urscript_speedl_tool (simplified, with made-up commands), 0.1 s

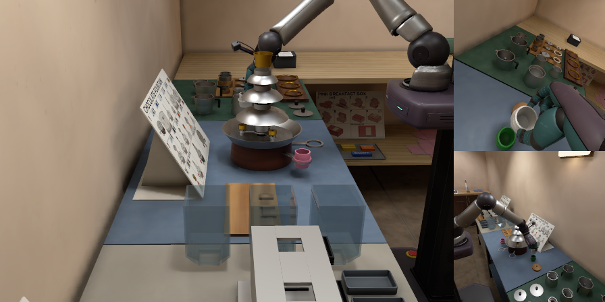R 64 488 1675, -27 96 0, 0 0 100, 25, tips 15 19 124, 16 72 125, 6 45 63, -10 42 56, -22 42 51. Base. Camera 642, 0 39 92, 100 1 0

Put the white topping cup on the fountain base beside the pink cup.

speedl(in_tool([-0.183, -0.100, -0.112, 0.00, 0.00, 0.00]), a=5)
rq_move(230)
set_thumb([0.000, 0.000, 0.000])
set_index([0.000, 0.000, 0.000])
set_middle([0.000, 0.000, 0.000])
set_ring([0.000, 0.000, 0.000])
set_little([0.000, 0.000, 0.000])
set_base([0.000, 0.000, 0.00])
